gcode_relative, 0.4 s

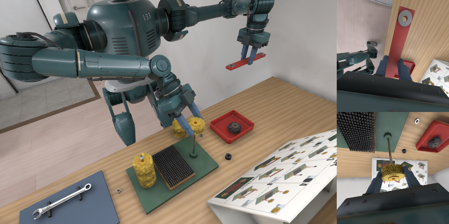R 501 28 177, 54 28 -80, -47 88 -1, 55. L 337 413 227, -1 0 -100, 100 6 -1, 28. Base. Camera 804 -205 571, -68 32 -66, 48 88 -6

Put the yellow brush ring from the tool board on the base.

T1 G91 G1 X0.1 Y0.1 Z-13.0 A0.0 B0.0 C0.0 S45.9
T2 G91 G1 X0.0 Y0.0 Z0.0 A0.0 B0.0 C0.0 S0.3
